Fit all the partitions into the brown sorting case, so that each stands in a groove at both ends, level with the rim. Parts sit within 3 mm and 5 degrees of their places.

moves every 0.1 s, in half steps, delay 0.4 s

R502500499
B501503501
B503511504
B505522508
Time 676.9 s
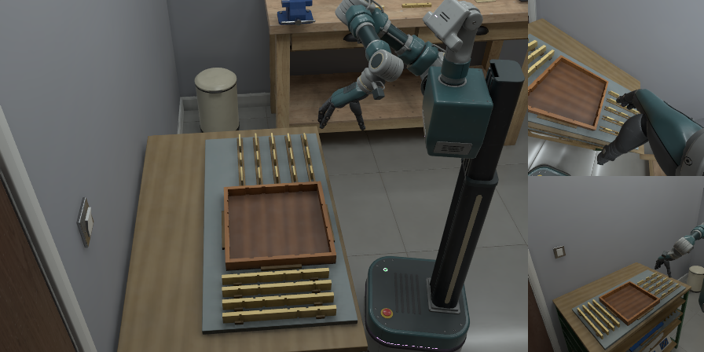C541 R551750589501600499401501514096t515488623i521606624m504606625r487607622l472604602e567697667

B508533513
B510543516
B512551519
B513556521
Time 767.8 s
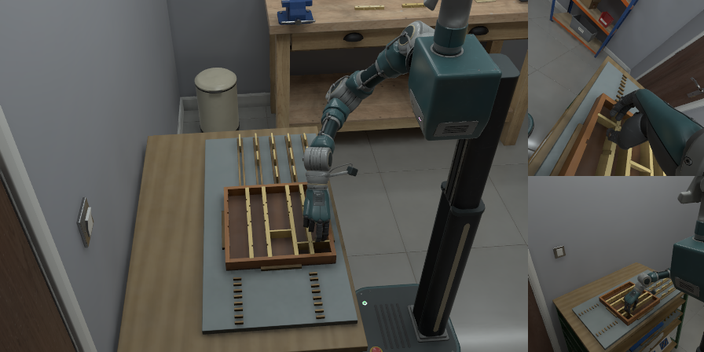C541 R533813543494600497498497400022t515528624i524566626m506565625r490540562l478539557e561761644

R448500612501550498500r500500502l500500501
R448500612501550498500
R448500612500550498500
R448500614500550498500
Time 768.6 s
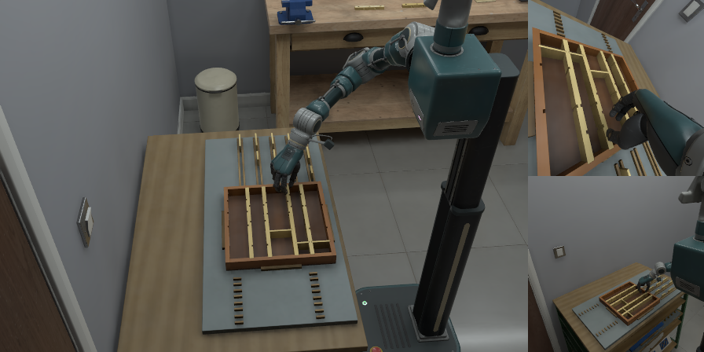C541 R510812593497600500431498428022t515528624i524565626m506565625r490540566l479539560e579750672

R448500614501548498500
R450500612500548498500
R459510591500540500500
R474524560500528500500
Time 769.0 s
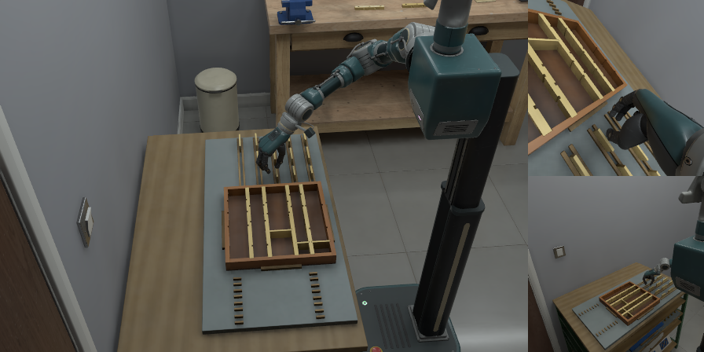C541 R499812618499600500409499458022t515528624i524565626m506565625r490540566l479539560e584745677

R487524530500516500500
R496512509
Re497496503
hold
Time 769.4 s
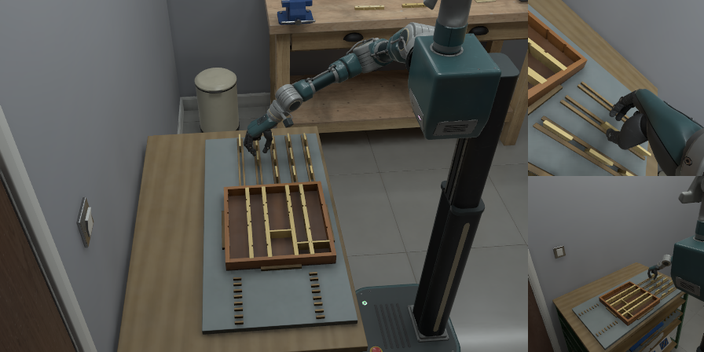C541 R489813640500600500401500489022t515528624i524565626m506565625r490540566l479539560e585744678

hold
hold
hold
hold
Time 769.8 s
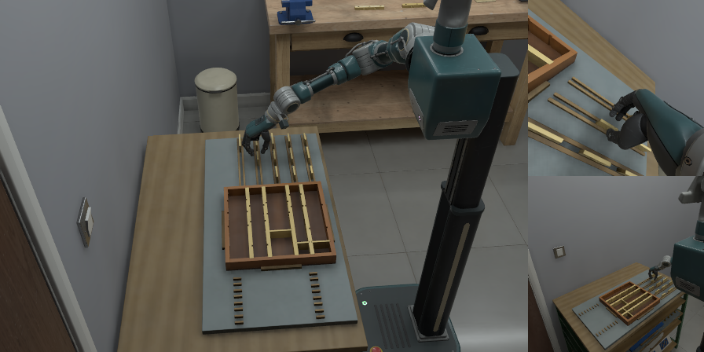C541 R487816643500600500400500494022t515528624i524565626m506565625r490540566l479539560e585746677

hold
R503516497t500505500i500494500m500495500
R503532497
R503530497i500494500m500495500
R501516498t500504500i500494500m500495500
R502506500t500504500i500494500m500495500
Rt500504500i500493500m500495500
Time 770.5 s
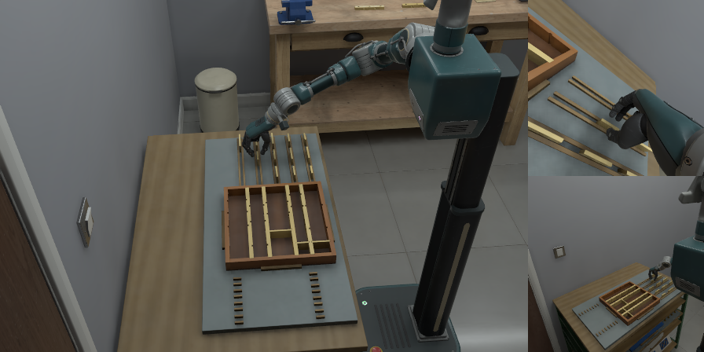C541 R488818643500600500400500494017t515530624i524562626m506563626r490540566l479539560e585746677

Rt500504500i500494499m500494500
Rt500499500i499498499m500495500
Rt501506498i498495498m500498498r500500499
Rt501514495i498493497m500497497r500500497l501501498
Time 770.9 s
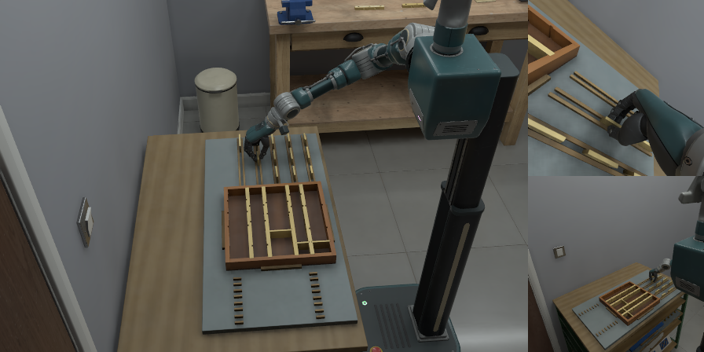C541 R487822643500600500400500494006t515535624i524555626m506557626r490540566l479539560e584748676

Rt502520493i498491497m499495496l501500497
Rt502518494r500500497l501500497
R503494497m499493497r500500497l501500497
R503474497i497490496r500500497
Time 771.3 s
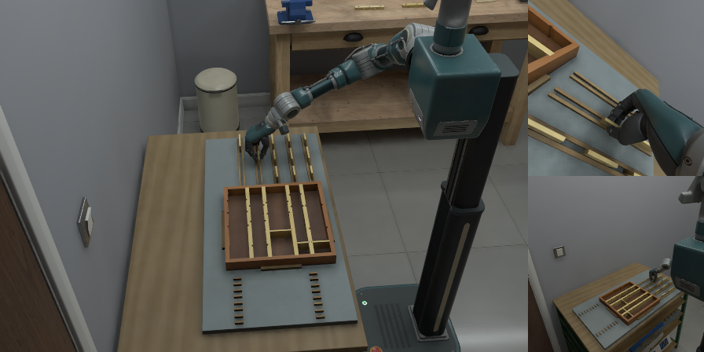C541 R487822643500600500400500494003t515535624i524553626m506553625r490540566l479539560e584748676

R502450493502498500500t501516494r500500497l500500498
R501432465502488500500r500500497l500500498
R503430431503476495500
R504456400504462493500r500501498l500501498
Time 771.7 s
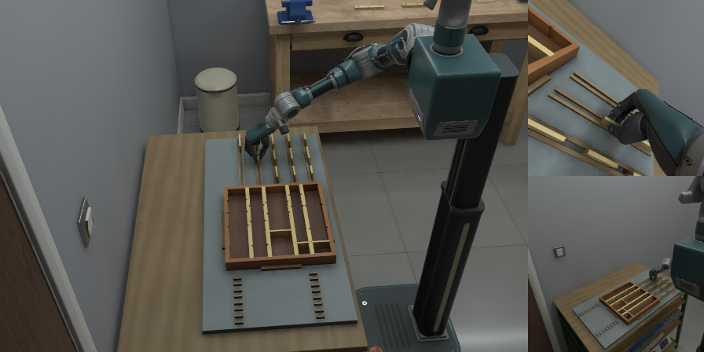C541 R488821643500600500400500494001t515538624i524553626m506554625r490540562l479539556e585748676

R503484380504454493500
R503498371506452492500
R505498371508452492500r500501499l500501499
R505498371508452492500
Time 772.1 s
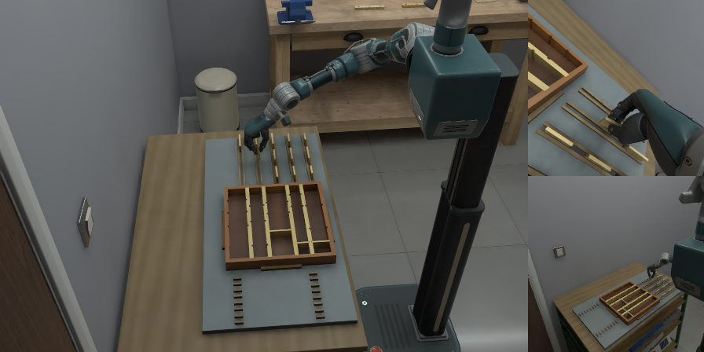C541 R488808634502600502402503481001t515538624i524553626m506554625r490540559l479539553e582744678

R505498373507452494500
R505498373507452496500r499501499l500501499
R507500372509454496500
R507498370509454496500
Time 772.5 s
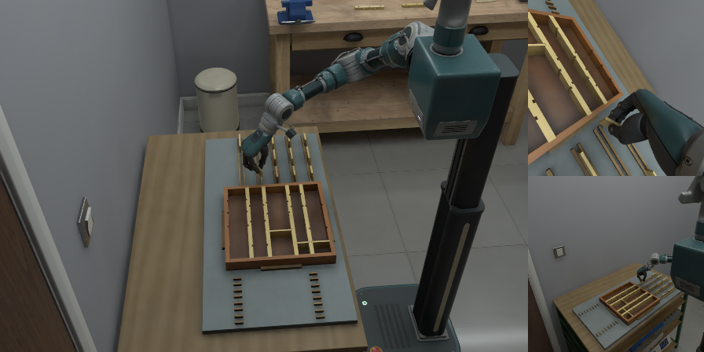C541 R488807606507599509415510448001t515538624i524553626m506554625r490541557l478541552e571749668

R507498370510452498500m500492496r500502499
R507498372510452500500
R508500374510452500500
R508500376510454500500
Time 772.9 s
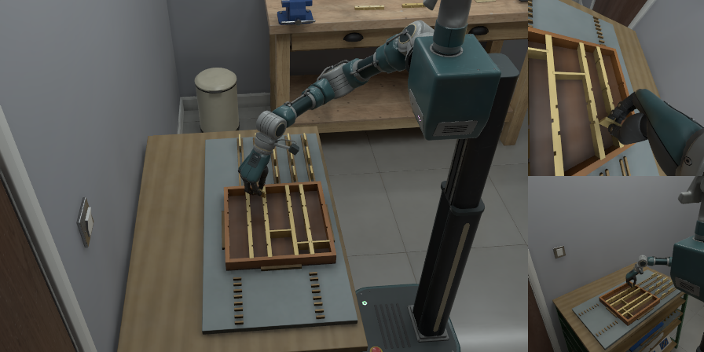C541 R489808579507598517439518423001t515538624i524553626m506554625r490542556l478542551e557753652

R509502380509456502500
R507508405507466502500
R507516438504476501500
R503512470
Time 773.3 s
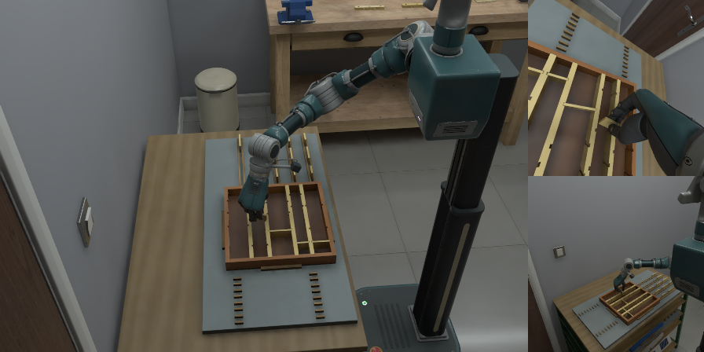C541 R490808552500597526471525408001t515538624i524553626m506554625r490543556l478542551e544752631

hold
hold
hold
hold
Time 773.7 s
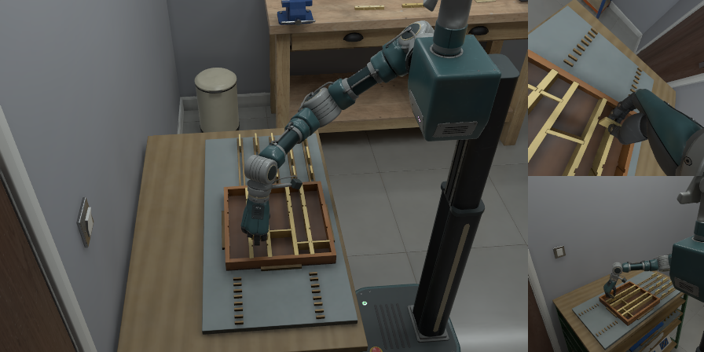C541 R491810535493595530493530405001t515538624i524553626m506554625r490543556l478542551e539749611

hold
hold
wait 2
R502502500494506500500
R502506500487514499500
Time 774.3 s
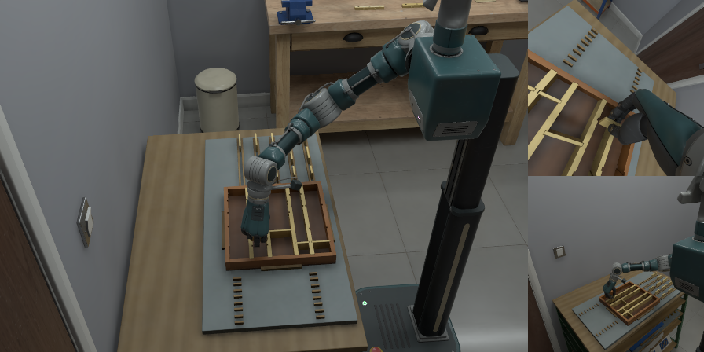C541 R490810534493595530493529405001t515538624i524553626m506554625r490543556l478542551e539750610

R502510500490512500500
R502514500
R504512493e499496494
R505506488
R502502493498500492500
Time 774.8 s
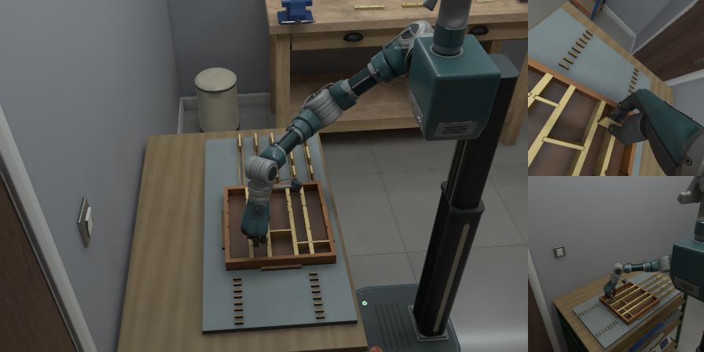C541 R490811534495597525487524404001t515538624i524553626m506554625r490543556l478542551e540751611

R502502500492498485500
R500502502484486485500t504516494
R501502504477478489500
R500504510468484496500
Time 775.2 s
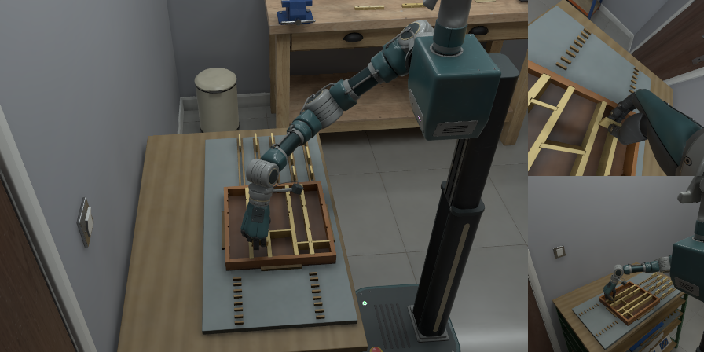C541 R491813533496597524486523404001t514538624i524552626m507554625r490543556l478542551e540751611

R500506516463494499500
R501504514473500500500
hold
hold
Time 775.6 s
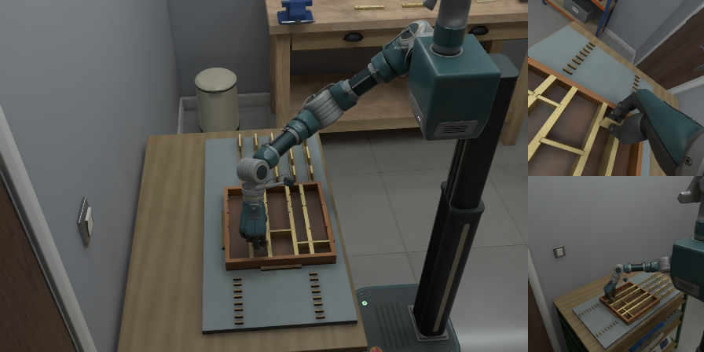C541 R490814533503599510498510401001t515538624i524553626m507554625r490543556l478542551e541751611

R501514498
R502526500
R502530500
R502526500500500500500
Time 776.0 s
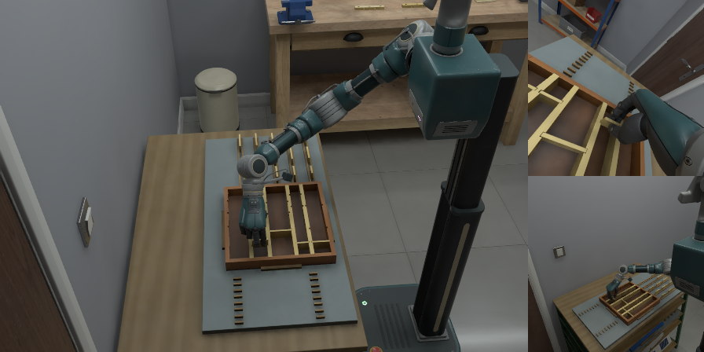C541 R490815535503600494499495400001t515538624i524553626m507554625r490543556l478542551e545756616

R502516500
hold
hold
Rt501508498i499496499m499496498
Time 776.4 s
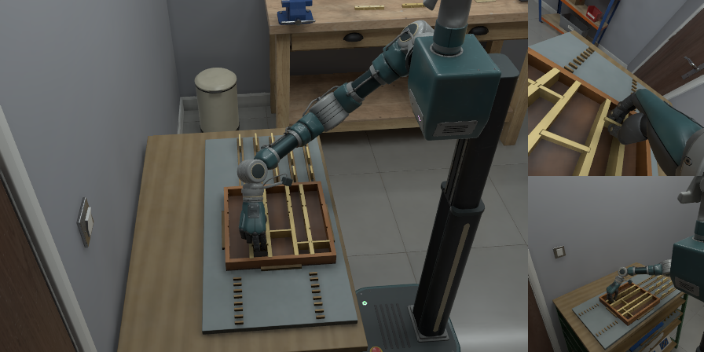C541 R490820535503600495499495400001t515538624i524553626m507554625r490543556l478542551e545757615

R502500500t500499500i500499500m500499500
Ri500501500m500501500
Rt500499500i500502500m500502500
Rt500499500i500503500m500502500
Rt500497500m500503500
Rt500491500i500512500m500508500r500498504l500499503
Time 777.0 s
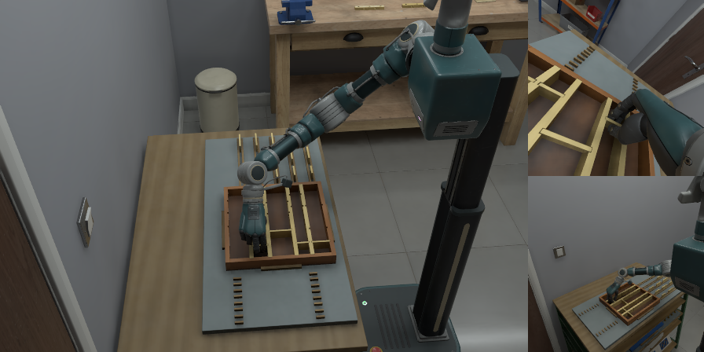C541 R490821535503600494499494400003t515536624i524553626m506555626r490543556l478542551e546757614

Rt500493500i500511500m500508500
R504488499t500496500i500507499r500498507l501498506
R502464501r500500504l500499503
R500448525500508500500r500500504l500500503
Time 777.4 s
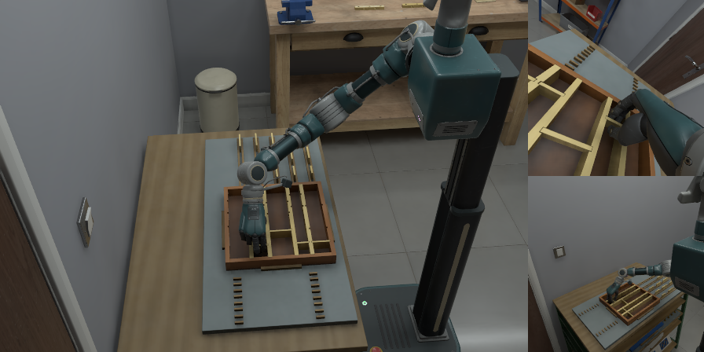C541 R490821535503600495499495400008t515534624i524557626m506558626r490543556l478542551e546757614

R499458568500524500500r500500502l500500502
R500476609500536500500r500500502
R498490626500540500500r500500502
R497496629502542500500l501500501
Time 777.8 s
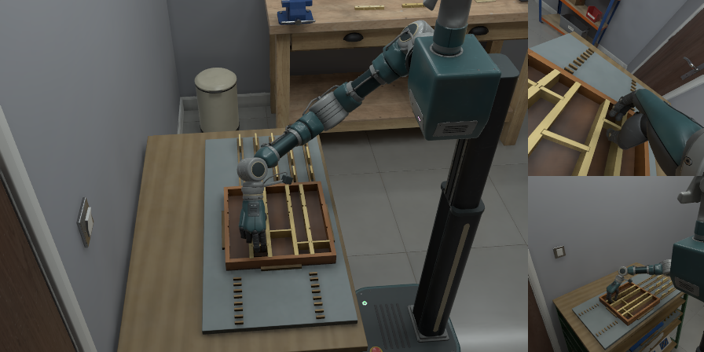C541 R490816536503600495498495400022t515528624i524565625m506565626r490541562l478540556e545756615

R499500626502542500500r500499501e551492598
R499500626502542500500r500499501
R497500627502542500500l500499501
R497500627502542500500
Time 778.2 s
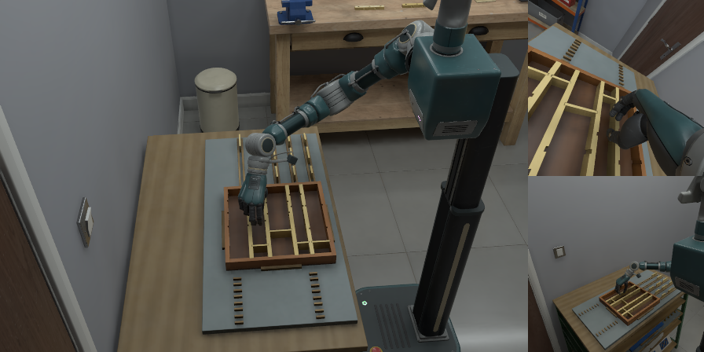C541 R489811560501600494472495404022t515528624i524565625m506565626r490541565l478540558e552758636

R497500627502542500500
R499500626502542500500
R499500626504542499500
R497500627504542499500
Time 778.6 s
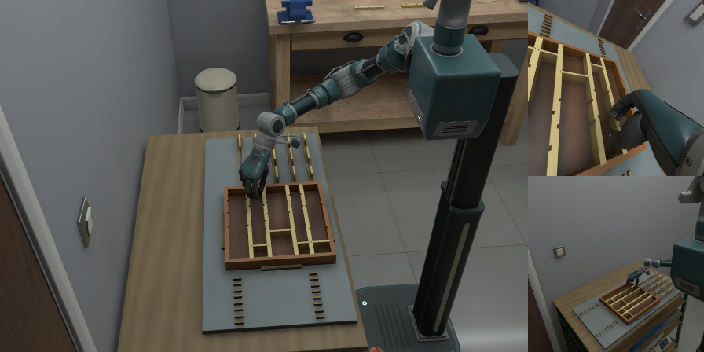C541 R488811588500600495443496418022t515528624i524565625m506565626r490540566l479539559e564755656

R497500627502542500500
R499500628502542500500
R499500626502542500500
R497500627502542500500
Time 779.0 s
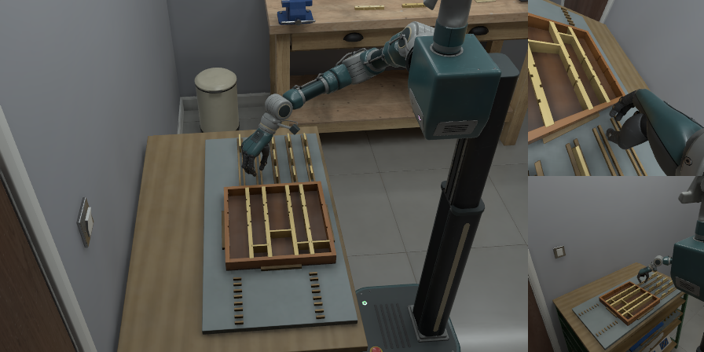C541 R488811616499600497420498440022t515528624i524565625m506565626r490540566l478539560e576750670

R496500625503542497500
R497506612503538497500
R500520581502528500500
R501526547502516500500
